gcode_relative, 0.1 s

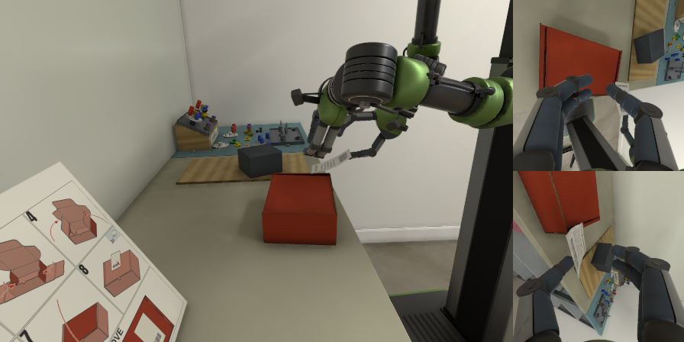R 379 -38 161, 86 -26 -44, 42 -13 90, 54, tips 0 -44 145, 12 26 147, -12 27 147. L 509 111 203, 22 -51 -83, -17 -86 48, 19, tips 0 20 145, 12 -17 147, -12 -17 147. Base. Camera 680 761 399, -7 -93 -35, -99 9 -6

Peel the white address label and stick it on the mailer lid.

T1 G91 G1 X-0.3 Y0.0 Z-1.1 A0.0 B0.0 C0.0 S49.0
T1 M100 (index) 0.0 -1.8 0.0
T1 M100 (middle) 0.0 -1.5 0.0
T2 G91 G1 X0.0 Y0.0 Z0.0 A0.0 B0.0 C0.0 S9.4
T2 M100 (thumb) 0.0 -1.5 0.0
T2 M100 (index) 0.0 1.7 -0.5
T2 M100 (middle) 0.0 1.7 -0.5
